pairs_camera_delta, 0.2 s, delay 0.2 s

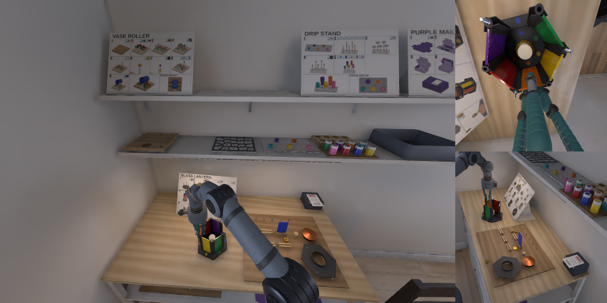R -154 460 856, 0 88 47, 61 37 -70, 20. Base. Camera 917, 0 -88 -47

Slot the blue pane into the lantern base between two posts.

position x=+0 y=-17 z=-9 rotation rx=-0.1 ry=+0.0 rz=+0.0
